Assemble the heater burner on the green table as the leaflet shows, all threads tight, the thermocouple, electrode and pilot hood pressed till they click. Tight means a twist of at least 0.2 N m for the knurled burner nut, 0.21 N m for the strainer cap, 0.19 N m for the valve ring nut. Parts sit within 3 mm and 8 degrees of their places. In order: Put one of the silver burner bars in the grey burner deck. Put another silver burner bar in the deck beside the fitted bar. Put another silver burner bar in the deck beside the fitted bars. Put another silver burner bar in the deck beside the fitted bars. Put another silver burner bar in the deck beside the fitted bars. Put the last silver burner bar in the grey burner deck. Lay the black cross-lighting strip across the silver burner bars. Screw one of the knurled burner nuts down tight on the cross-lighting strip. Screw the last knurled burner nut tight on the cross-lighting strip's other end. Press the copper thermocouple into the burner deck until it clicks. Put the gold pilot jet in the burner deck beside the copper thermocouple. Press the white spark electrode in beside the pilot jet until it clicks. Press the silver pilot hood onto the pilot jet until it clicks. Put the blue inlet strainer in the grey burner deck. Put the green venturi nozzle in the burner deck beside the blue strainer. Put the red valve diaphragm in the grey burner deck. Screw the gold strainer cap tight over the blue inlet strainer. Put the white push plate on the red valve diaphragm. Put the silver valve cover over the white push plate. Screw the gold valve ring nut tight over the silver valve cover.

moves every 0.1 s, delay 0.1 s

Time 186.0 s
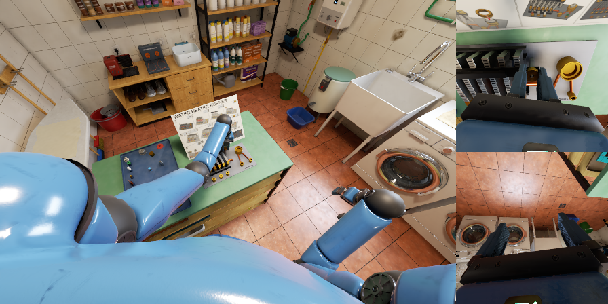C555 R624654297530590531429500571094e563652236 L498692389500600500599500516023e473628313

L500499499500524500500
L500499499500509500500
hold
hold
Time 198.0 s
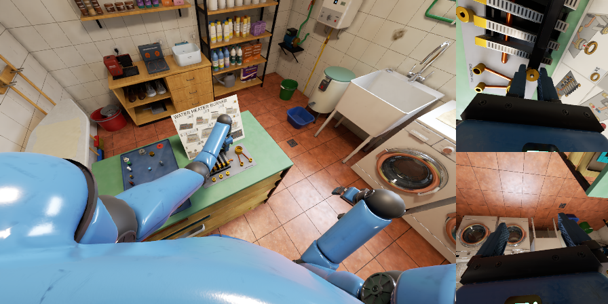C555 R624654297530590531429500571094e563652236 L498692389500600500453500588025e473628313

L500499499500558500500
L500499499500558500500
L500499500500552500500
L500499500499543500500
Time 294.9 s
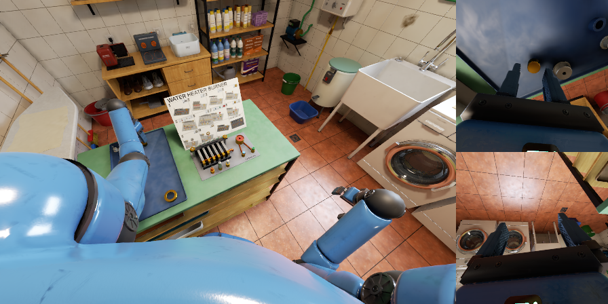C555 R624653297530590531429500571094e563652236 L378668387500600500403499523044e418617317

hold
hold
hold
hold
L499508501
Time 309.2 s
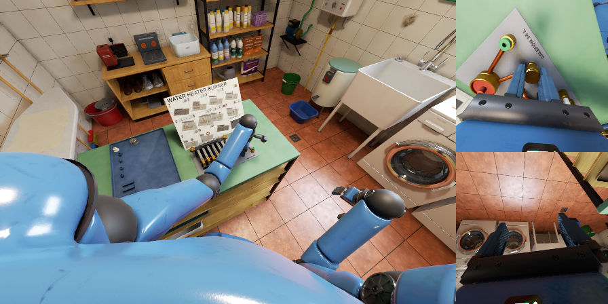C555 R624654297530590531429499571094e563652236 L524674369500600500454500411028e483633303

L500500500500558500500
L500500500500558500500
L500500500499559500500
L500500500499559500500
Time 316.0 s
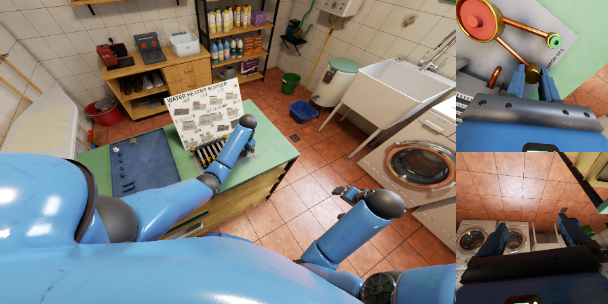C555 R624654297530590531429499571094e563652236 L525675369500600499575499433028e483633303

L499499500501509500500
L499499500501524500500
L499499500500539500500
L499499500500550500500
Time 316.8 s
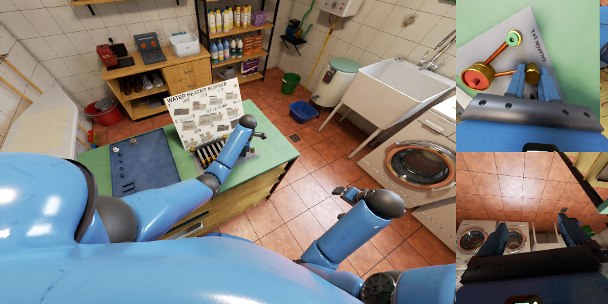C555 R624654297530590531429499571094e563652236 L524675369500600500475500403028e483633303

L499499500500559500500
L499499500500558500500
L499499500500558500500
L499499500500558500500
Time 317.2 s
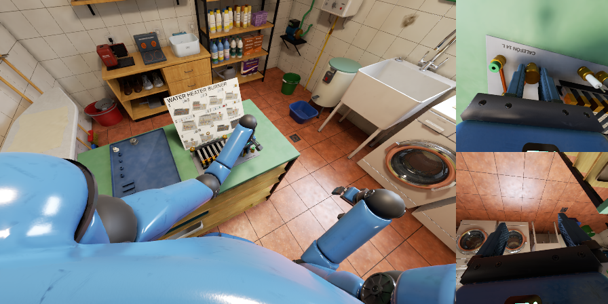C555 R624654297530590531429499571094e563652236 L524675369500600500409500459028e483633303

L500499500500559500500
L500499501500558500500
L500499501500559500500
L500499501500559500500
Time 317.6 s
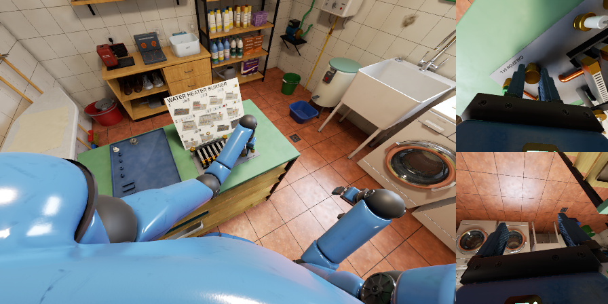C555 R624654297530590531429499571094e563652236 L525675369500600500406500534028e483633303

L500499500500558500500
L500499500500558500500
L500499500500559500500
L500499500500559500500
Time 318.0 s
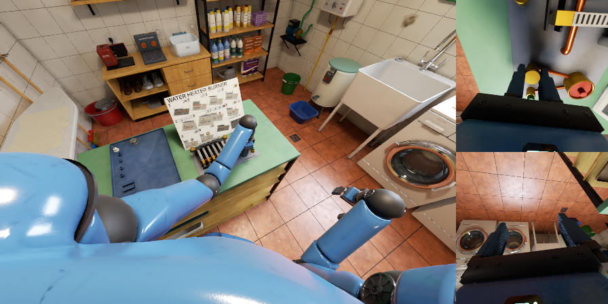C555 R624654297530590531429500571094e563652236 L524675369500600500478500598028e483633302

L500499500500558500500
L500499500500558500500
L500499500500559500500
L500499500500559500500
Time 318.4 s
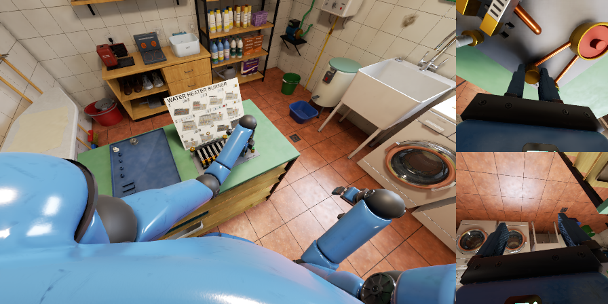C555 R624654297530590531429499571094e563652236 L524675369500600500562500578028e483633302

L500499500500558500500
L500499499500558500500
L500499499500554500500
L500499499500548500500
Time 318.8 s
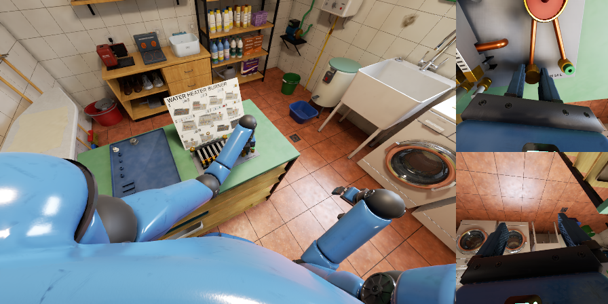C555 R624654297530590531429500571094e563652236 L524675369500600500600500502028e483633302

L500499499500533500500
L500499499500515500500
hold
hold
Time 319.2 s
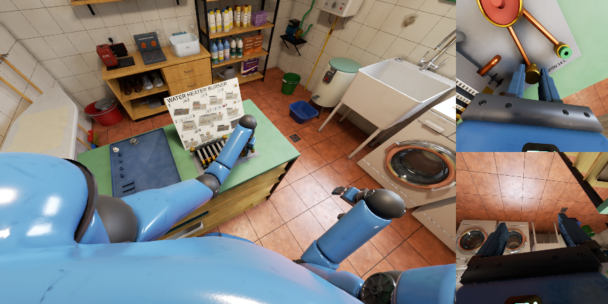C555 R624654297530590531429500571094e563652236 L525675369501600500593500463028e483633302

L500499499500500500510
L499499499500500500508
hold
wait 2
L500500500
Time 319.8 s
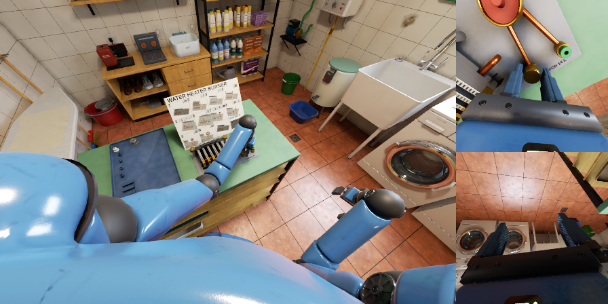C555 R624654297530590531429499571094e563652236 L524675369501600500593500463036e483633303

L500500500500498500500
L500500500500485500500
L500500500500470501500
L500500500500458500500
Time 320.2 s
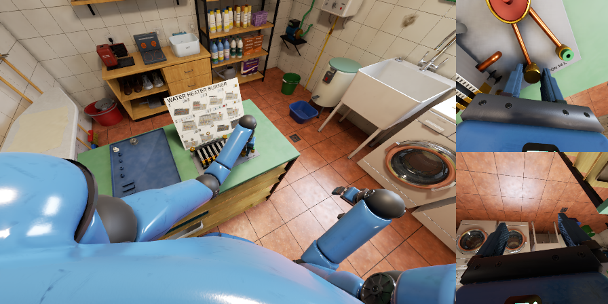C555 R624654297530590531429499571094e563652236 L524675369500600500598500478036e483633302

L500499500500450500500
L500499500500446500500
L500499500500445500500
L500500500500445500500
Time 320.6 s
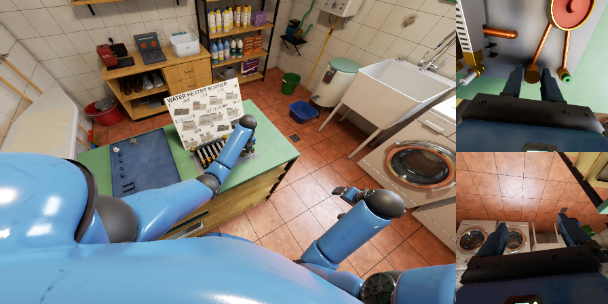C555 R624654297530590531429499571094e563652236 L525675369500600500586500551036e483633303

L500500500500446500500
L500500500500446500500
L500500500500445500500
L500500500500445500500
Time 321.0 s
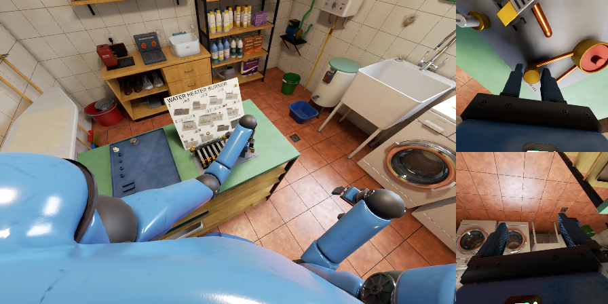C555 R624654297530590531429499571094e563652236 L524675369500600500520500598036e483633303

L500499500500446500500
L500499500500446500500
L500500500500446500500
L500500499500445500500
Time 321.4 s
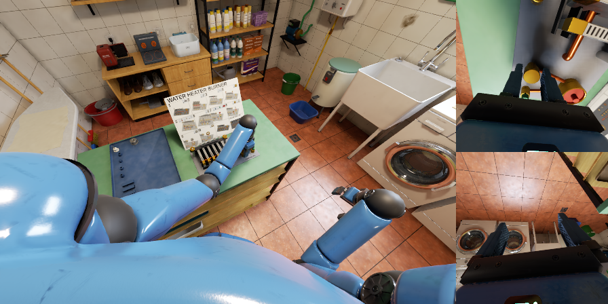C555 R624654297530590531429499571094e563652236 L525675369500600500441500581036e483633303

L500499499500445500500
L500500500500446500500
L500500500500446500500
L499500500500445500500
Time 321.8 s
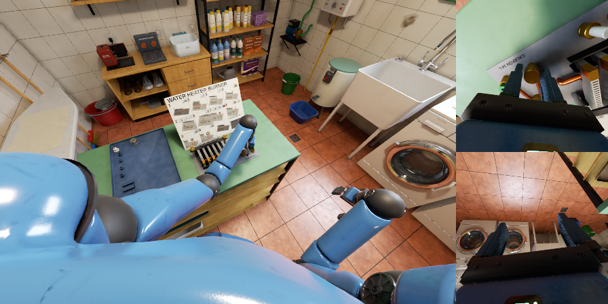C555 R624654297530590531429499571094e563652236 L525675369500600500401500511036e483633303

L500499500500447500500
L500499500500453500500
L500500500500461500500
L500500499500477500500
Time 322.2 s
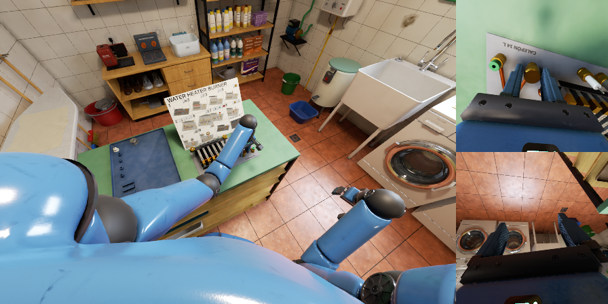C555 R624654297530590531429499571094e563652236 L525675369500600500420500440036e483633303

hold
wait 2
L500500500500500500494
hold
hold
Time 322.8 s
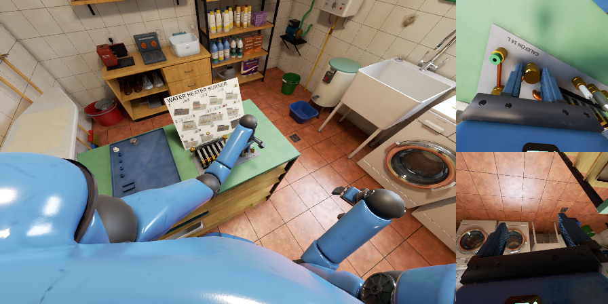C555 R624654297530590531429499571094e563652236 L525675369500600500428500430036e483633303

hold
L499499500500500500494
hold
hold
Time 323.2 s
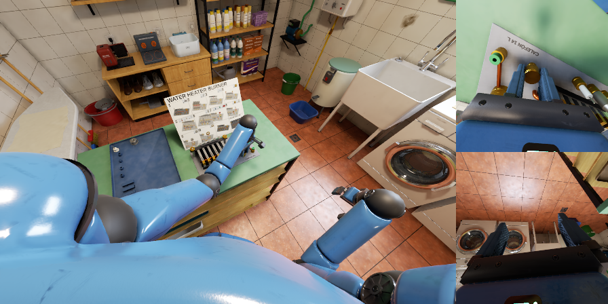C555 R624654297530590531429499571094e563652236 L525675369500600500428499430029e483633303

hold
L500499500500508500494
L500500500500523500500
L500500500500538500500
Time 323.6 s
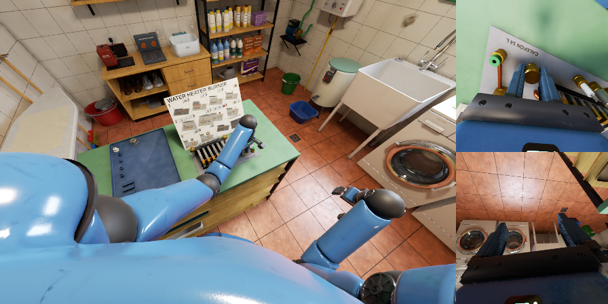C555 R624654297530590531429499571094e563652236 L524675369500600500422499437028e483633303

L500499500500549499500
L500499500500554499500
L500500500500555500500
L500500500500556500500
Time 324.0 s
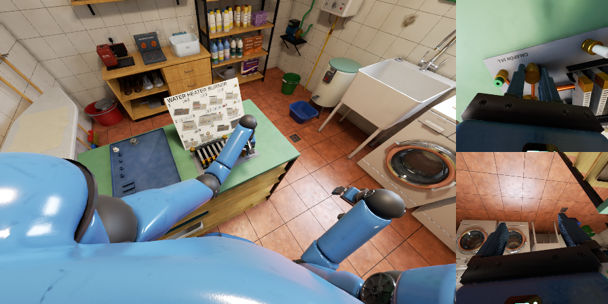C555 R624654297530590531429499571094e563652236 L524675369500600500400500507028e483633303

L500500500500556500500
L500500500500556500500
L500500500500557500500
L500499500500556500500
